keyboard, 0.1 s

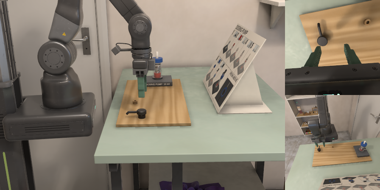R -12 376 1194, 0 100 1, 12 -1 99, 56. Camera 475, -1 31 95, 100 3 0

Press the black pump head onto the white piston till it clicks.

> a2 f11 s9 q1
